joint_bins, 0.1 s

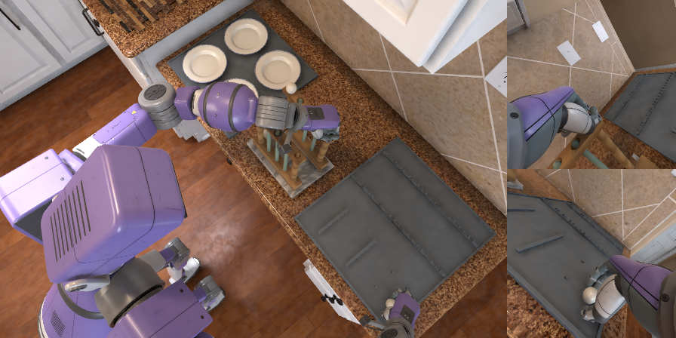R joints 67 75 -62 69 101 -31 -23, 502 -531 25, 0 0 -100, 100 8 0, 37, tips 15 21 124, 24 73 125, 6 73 125, -10 40 66. L joints 105 13 -70 78 47 -59 35, 659 -84 258, 24 -14 -96, -83 49 -28, 0, tips 35 -65 102, 21 -42 63, 6 -41 62, -10 -38 59. Torso joints 418. Base. Camera 273 -269 1118, 19 27 -94, 74 -67 -5

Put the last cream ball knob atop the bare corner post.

128 128 128 128 128 128 128 92 128 130 128 128 126 128 128 126 128 128 128 128 128 128 128 128 128 128 128 0 128 128 128 128 128 128 128 128 128 128 128 128 128 128 128 128
